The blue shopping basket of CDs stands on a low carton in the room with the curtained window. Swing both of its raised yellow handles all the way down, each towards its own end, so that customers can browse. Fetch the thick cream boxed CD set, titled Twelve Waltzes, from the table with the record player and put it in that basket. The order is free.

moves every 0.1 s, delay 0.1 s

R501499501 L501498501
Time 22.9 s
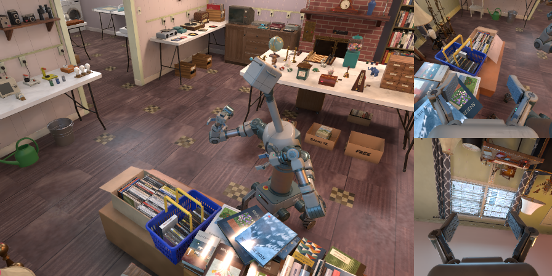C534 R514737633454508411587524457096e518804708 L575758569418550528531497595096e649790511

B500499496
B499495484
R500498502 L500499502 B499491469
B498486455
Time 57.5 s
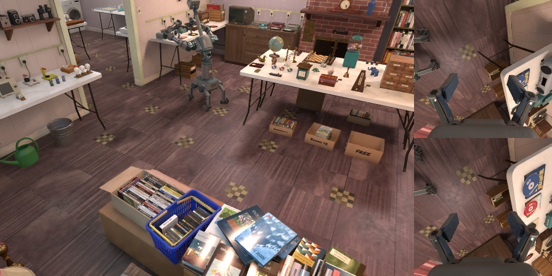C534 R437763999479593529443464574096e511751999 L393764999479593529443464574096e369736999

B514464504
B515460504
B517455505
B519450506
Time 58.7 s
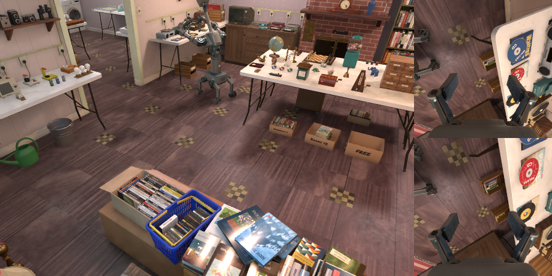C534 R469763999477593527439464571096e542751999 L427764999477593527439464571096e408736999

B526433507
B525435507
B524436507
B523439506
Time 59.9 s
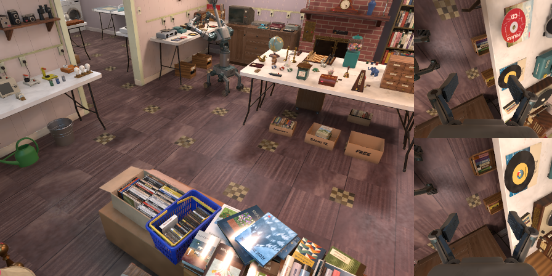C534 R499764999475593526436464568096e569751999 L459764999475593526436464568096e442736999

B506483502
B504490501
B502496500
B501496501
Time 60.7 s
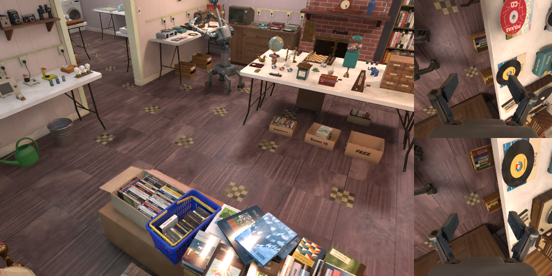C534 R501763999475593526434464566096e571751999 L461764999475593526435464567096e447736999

B511467512
B513463514
B514459516
B516454518
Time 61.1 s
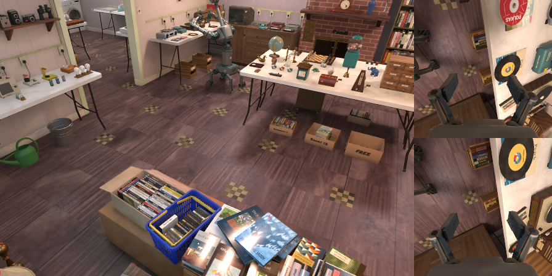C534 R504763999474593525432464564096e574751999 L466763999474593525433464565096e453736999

B518449520
B519445521
B520441522
B521438523
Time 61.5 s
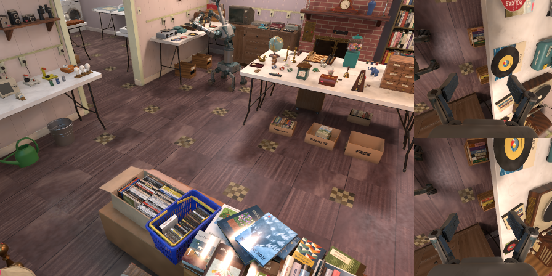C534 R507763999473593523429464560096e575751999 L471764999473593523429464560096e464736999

B522436524
B523434525
B524432526
B524431526
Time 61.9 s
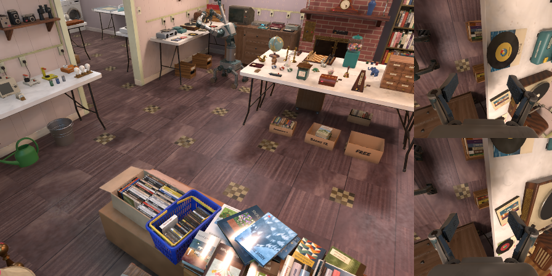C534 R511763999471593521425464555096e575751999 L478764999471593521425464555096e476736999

B524431526
B524432526
B524432526
B523433525
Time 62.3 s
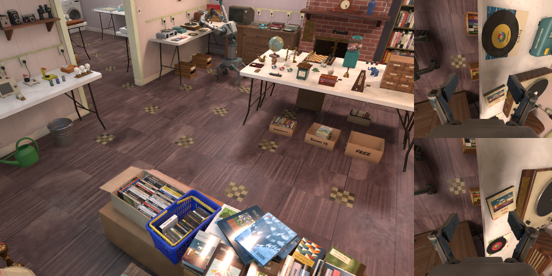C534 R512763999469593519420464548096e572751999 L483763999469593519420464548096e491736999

B522434525
B522437524
B521440523
B520443521
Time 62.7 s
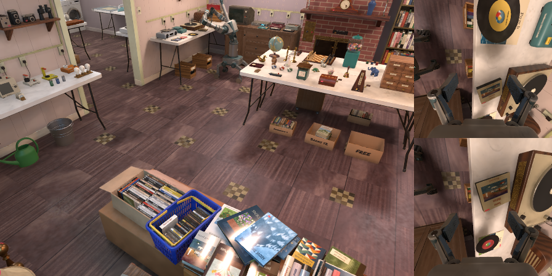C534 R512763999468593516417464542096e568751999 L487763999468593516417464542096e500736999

B518446520
B517450519
B515455517
B514460515
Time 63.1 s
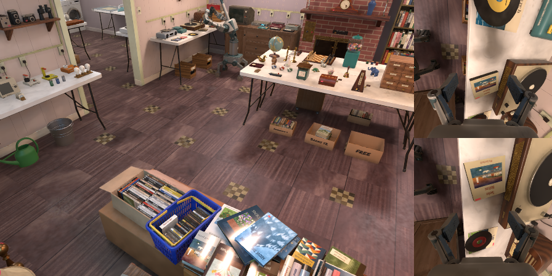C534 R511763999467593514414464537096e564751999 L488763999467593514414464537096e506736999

B512465513
B510470511
B508476509
B506482507
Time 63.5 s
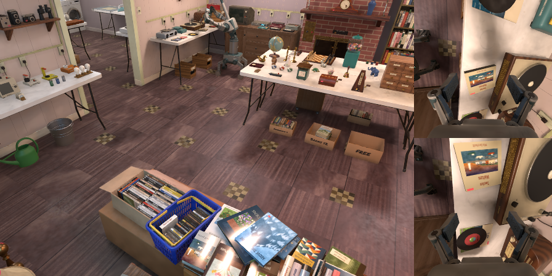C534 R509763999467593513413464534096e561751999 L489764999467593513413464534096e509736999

B504488505
B502494503
hold
hold
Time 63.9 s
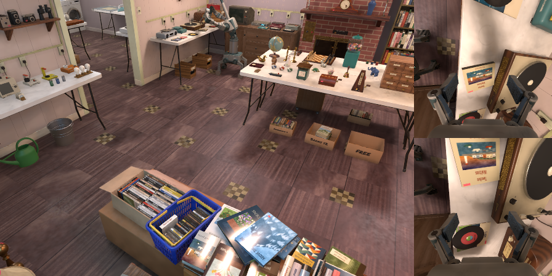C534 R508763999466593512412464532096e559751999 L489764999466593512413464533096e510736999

hold
hold
hold
R498505501500499500460e501500501 L500505502500499500460
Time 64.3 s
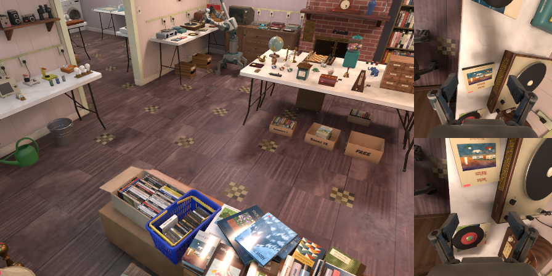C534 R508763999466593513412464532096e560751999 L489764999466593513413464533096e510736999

R494513501500499499460e505498505 L498513505500499500460
R490522503499498498460e506498506 L495522509500498500460
R487528504499498498460e507500508 L493528511500497500460
R485532504499497497465e505501506 L493533513500497499471
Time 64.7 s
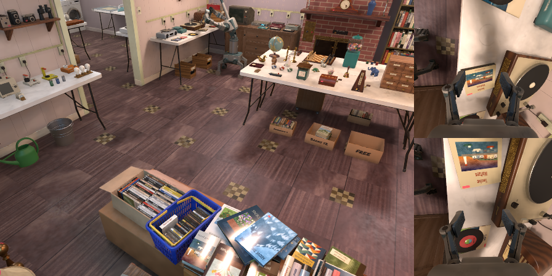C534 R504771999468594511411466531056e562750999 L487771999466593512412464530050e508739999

R485534505499497497500e503502504 L493534514500497499500
R485533504499497498500e499508502 L493533513500497500500
R487529504498497498500 L494529512500497500500
R490522503 L495522509
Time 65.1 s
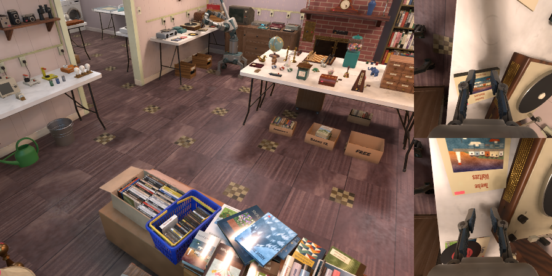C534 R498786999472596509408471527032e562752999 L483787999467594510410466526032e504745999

R493514502500499499500 L497514506500498500500
R498506500 L500506502
hold
hold
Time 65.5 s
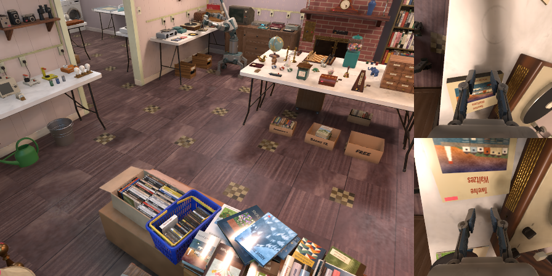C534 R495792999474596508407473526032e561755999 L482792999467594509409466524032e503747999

hold
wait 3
R501498499 L500498499
hold
hold
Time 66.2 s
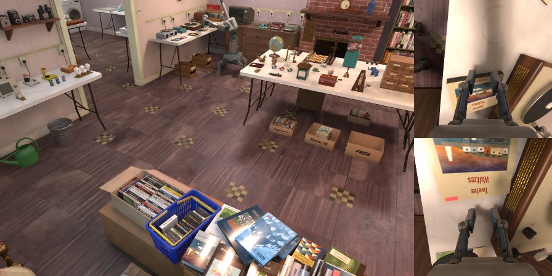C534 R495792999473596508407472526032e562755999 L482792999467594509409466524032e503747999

hold
R500504499 L502503500500500500468
R499511498499500500500 L502508500
R499515498 L501511501
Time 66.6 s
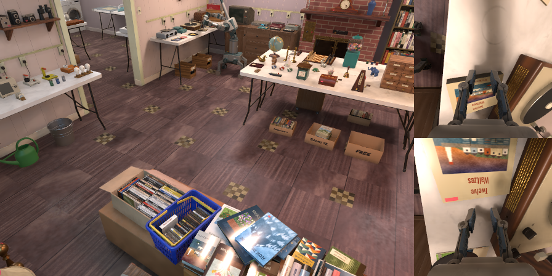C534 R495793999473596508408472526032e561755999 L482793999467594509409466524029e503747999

R499515499 L501512502
R500511496 L503512502
R500506493 L503510502
R499501493 L502505504
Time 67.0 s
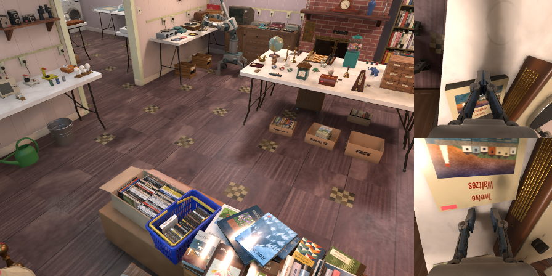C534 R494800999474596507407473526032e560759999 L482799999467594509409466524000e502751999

R499499494 L502501505
hold
hold
hold
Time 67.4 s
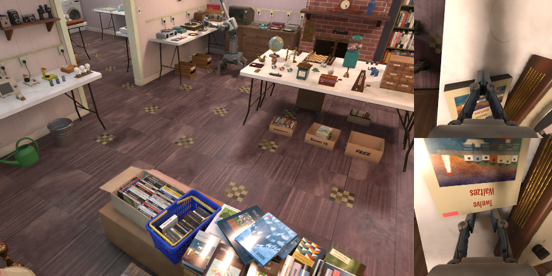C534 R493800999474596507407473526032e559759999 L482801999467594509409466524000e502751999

R501498498 L502498501
R500498496 L502498503
R500498495 L502498504
L503498505
R500498494
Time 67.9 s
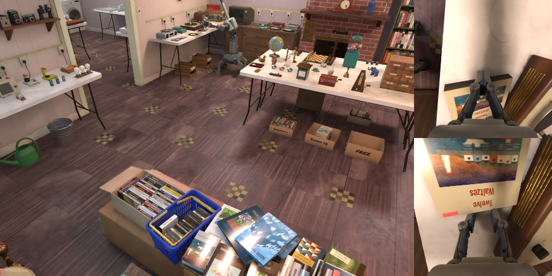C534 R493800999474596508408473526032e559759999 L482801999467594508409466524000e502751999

hold
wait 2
R501495494 L504495505
R502489493 L505489504
R503481493 L506481503
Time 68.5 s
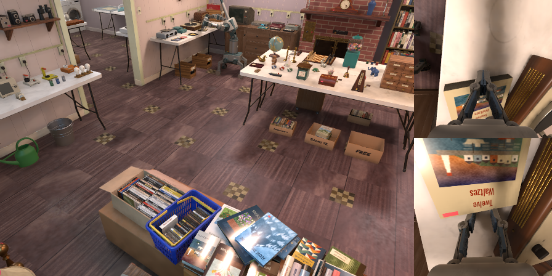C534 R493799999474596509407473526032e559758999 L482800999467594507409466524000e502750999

R505476492 L508476502
R510474491498501501500 L510474502502503500500
R515473489498502501500 L513473501502504500500
R519472488498504501500 L516471500501505500500
